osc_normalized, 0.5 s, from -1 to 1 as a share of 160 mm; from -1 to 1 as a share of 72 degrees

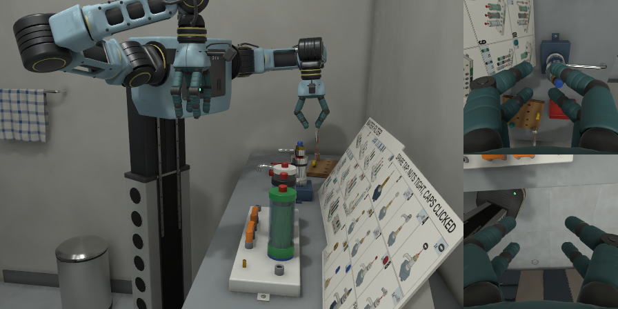R 352 -302 350, -1 0 -100, 45 -89 0, 56, tips 19 -36 131, 19 36 131, -19 36 131, -19 -36 131. L 373 203 256, 6 3 -100, -88 -47 -7, 19, tips 18 18 131, 19 -17 131, -19 -18 131, -19 18 131. Base. Camera 938 -920 464, -60 76 -24, 79 62 0

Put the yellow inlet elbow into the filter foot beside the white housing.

[-0.002, 0.008, 0.003, 0.000, 0.000, 0.000, -0.02, 0.000, 0.000, 0.000, 0.000, 0.000, 0.000, 0.000, 0.000, 0.000, 0.000, 0.000, 0.000, -0.002, 0.007, -0.001, 0.000, 0.000, 0.000, 0.65, 0.000, 0.000, 0.000, 0.000, 0.000, 0.000, 0.000, 0.000, 0.000, 0.000, 0.000, 0.000, -0.159, 0.207, 0.179]
